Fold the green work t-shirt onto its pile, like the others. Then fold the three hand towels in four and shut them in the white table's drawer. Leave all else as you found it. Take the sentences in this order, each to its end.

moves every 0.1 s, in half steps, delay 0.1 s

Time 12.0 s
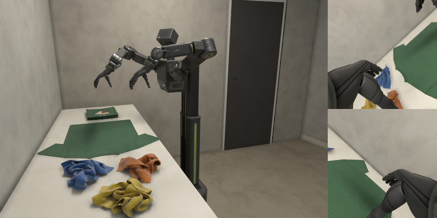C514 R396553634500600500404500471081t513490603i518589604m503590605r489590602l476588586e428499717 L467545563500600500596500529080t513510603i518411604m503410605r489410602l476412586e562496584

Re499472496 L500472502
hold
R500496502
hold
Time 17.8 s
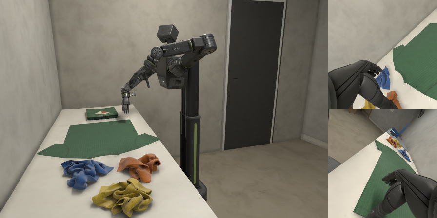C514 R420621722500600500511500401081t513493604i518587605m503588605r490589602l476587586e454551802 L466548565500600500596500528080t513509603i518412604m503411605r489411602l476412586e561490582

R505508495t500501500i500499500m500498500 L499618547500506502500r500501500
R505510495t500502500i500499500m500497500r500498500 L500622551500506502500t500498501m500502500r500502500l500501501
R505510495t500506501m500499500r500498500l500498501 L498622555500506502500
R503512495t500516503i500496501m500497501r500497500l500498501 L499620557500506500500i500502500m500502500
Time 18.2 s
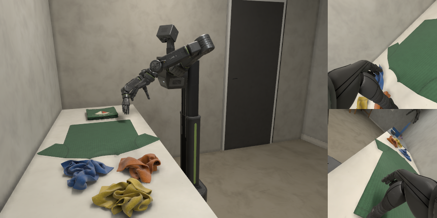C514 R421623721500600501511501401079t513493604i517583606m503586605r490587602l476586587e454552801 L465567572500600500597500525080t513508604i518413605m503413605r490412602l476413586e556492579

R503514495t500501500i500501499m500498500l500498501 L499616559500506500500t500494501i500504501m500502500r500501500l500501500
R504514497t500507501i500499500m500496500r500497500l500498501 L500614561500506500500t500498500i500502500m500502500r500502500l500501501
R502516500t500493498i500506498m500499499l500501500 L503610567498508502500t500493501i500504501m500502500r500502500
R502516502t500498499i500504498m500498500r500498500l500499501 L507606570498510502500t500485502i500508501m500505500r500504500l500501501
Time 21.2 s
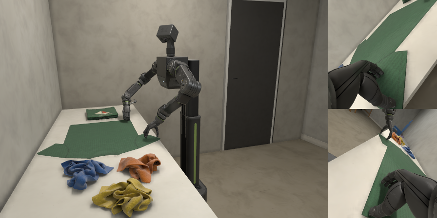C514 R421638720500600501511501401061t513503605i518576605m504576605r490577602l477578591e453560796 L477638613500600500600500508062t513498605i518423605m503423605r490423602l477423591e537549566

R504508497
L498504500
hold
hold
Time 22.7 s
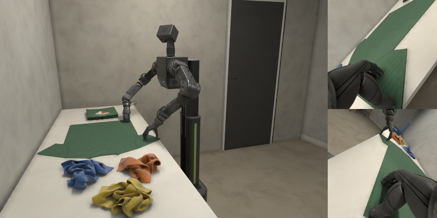C514 R421641719500600499512499401061t513503605i518576605m503577605r490577602l477578591e453562795 L476641613500600500600500508062t513498605i518423605m503423605r490423602l477423591e536551567

Rt500505500i500497500m500498500r500495500l500496501 L500504502500500500500i500502500r500504500l500503501
R502504500t501517499i500491500m500495500r500493500l500494501 L500502500t501484499i500509500m500504500r500507500l500505501
Rt502529497i500485500m500492500 Lt502469496i500517499m500509500
R502502500t502528496i500485499m500491500r500495500l500496500 Lt503460491i500521498m500512499r500505500l500503500
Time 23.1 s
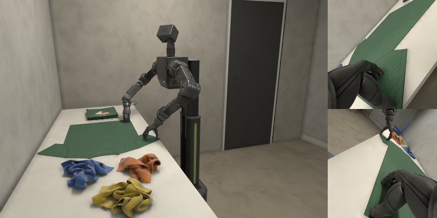C514 R421641719500600500511500401060t512503604i518575605m503576605r490575602l477576591e453562795 L476641613500600500600500508061t513498605i518424605m503424605r490425602l477425592e536551567

R502502500t501518496i500488498m500490499r500492500l500493500 Lt503468490i500521496m500514498r500507500l499505499
R502502498t500505499i500490499m500491500r500489500l500489500 L500502500t501487496i500514498m500512499r500512500l499509499
R502502498t499498501i500495500m500494500r500492500l500493500 L498502500t499500501i500506499m500507500r500509500
R502502498t499489503i500503501m500499501r499500500l500500501 Lt498514505i500496501m500499501r500501500l500499499
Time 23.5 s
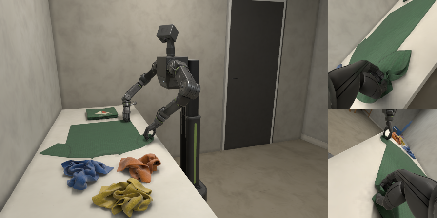C514 R421641719500600499512499401018t514531601i518559604m503565604r490564602l477566592e453562795 L475641613500600500600500508004t515459597i518446603m503439603r490435602l477435593e536552567

R502502498t499483503i500508501m500503501r500506500l500506500 L498502500t498522506i500490502m500495502r500496500l500495499
R504502497t499483502i500510501m500504501r500507500l500507500 L496502501t498526505i500485502m500491502r500493500l500492500
R503502495t500489501i500506501m500502501r500502500l500502499 Lt499515503i500491502m500496502r500499500l500498500
Rt500493500i500504500 L496502499t499510501i500491501m500496501r500499500l500499500
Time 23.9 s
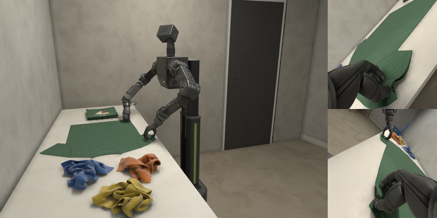C514 R422641718500600499511499401031t513520604i518562605m503564605r489565602l477567592e453562795 L475641613500600500600500508021t513475603i518443604m503439604r490436602l477435592e536552567

R501504494t500499500i500499500m500498500r500497500l500497500 L496504499t500504501i500497501m500500501r500502500l500503500
Rt500507500i500497500m500499500r500496500l500497500 L495504497
R501504494t501520497i500491499m500497500r500494500l500494500 L495504497t500498500i499500500r500505500l500504500
Rt503534489i500484496m500493498 L495504497t501483497i500507499m500503499r500506500l500505500
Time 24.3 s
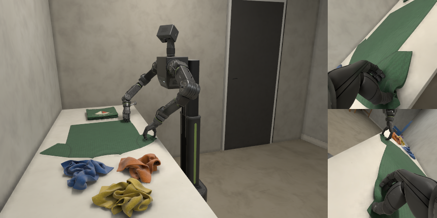C514 R422641717500600499511499401038t513513604i518563605m504563605r490564602l477566592e453563794 L474641613500600500600500508037t512486605i518436606m503436605r490435602l477434592e535552567

R503502493t505539482i499478493m500489497r500495500l500495500 L494504499t503469490i500515496m500507498
R503502495t504527486i499482494m500489497r500495500l500495500 L494504499t505459481i499522493m500511496r500503500l500504500
R503502495t502515493r500495500l500494500 L496502499t504469483i499519493m500511497r500504500l500504500
R503502495t502510496i500488497m500495500r500495500l500495500 L498500498t502482491i499514496m500509499r500505500l500505500
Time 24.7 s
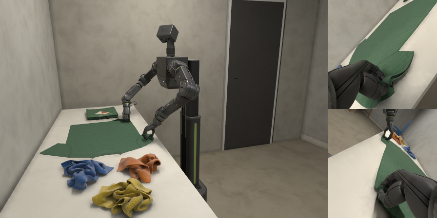C514 R422641716500600500511500401000t514541597i517552603m504554602r489558602l477560592e453563794 L473641613500600500600500508003t515461598i517448603m503443603r490441602l476439592e535553567

R503502495t502512495i500486496m500495500r500495500l500495500 L498500500t503483491i500516495m501507499r500505500l500505500
R501502496t501509496i500487496r500495500l500496500 L496502501t503482490i500517494m501507498r500505500l500505500
R501504496t502513493i500485495m500494498r500496500l500496500 L494504499t503481489i500519493m501508498r500505500l501505500
R501504496t501511495i500486496m500495499r500497500l500497500 Lt502483491i500517494m500507498
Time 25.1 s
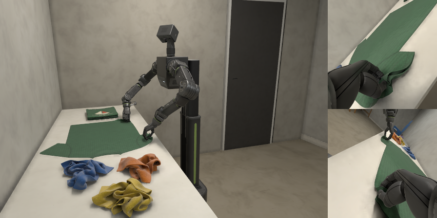C514 R422641716500600499511499401000t514541599i517552604m503552604r489553602l477554592e452564794 L473641613500600500600500508000t514459598i517447604m504448603r490446602l476444592e535553567

R501504496t503519489i500482493m501492498 L494504499t503480488i500519493m500508498
R503504493t503522486i500480491m501492497r500498500 Lt503478486i499520492m500509497r500502500l500502500
R503504493t503524485i499479491m501491496r500498500l500498500 L494504501t502477486i498521492r500502500l500502500
R503504493t504524485m500491496 L494504501t502477485m500508496r500502500l500502500
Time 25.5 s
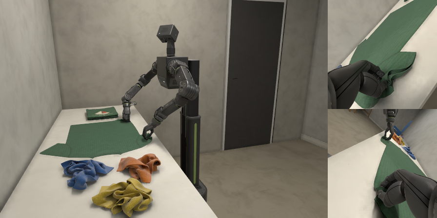C514 R422641715500600499511499401000t514541599i516551605m504551604r489549602l477550592e452564793 L471641613499600500600501508000t516459599i519448604m504450604r490451602l477449592e534553567

Li501522491m500508497r500502500l500502500
R503504495t503524484i496479490m500490495r500498500l500498500 L496504499t504476484
R503504495i495480491m500489496 L496502499i503523490m501508496
Lm501508496r500501500l500501500
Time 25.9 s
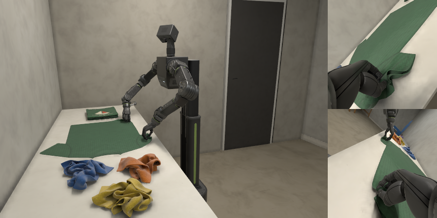C514 R422641714500600499511499401000t515542599i522549605m503551604r489547602l477549592e452564793 L471641613499600500600501508000t514459599i515448605m503451604r490453602l477451592e534553567

Lm501508496l500501500
R500504500t505524484i498478490m501489495r500499500l500499500 Lr500501500
hold
Li501524490
Rr500499500
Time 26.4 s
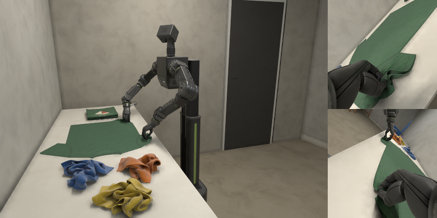C514 R422641713500600499512499401000t512543599i517550605m502550605r489545602l476547592e452565792 L470641613500600500600500508000t515459600i515447605m503452604r490454602l477452592e534553567

Ri499477489 Lt503475484l500501500
Lt502475483m501507497r500501500
hold
Li498525489l500501500
Lt501475483r500501500
Lm500507497
hold
Lt502474482
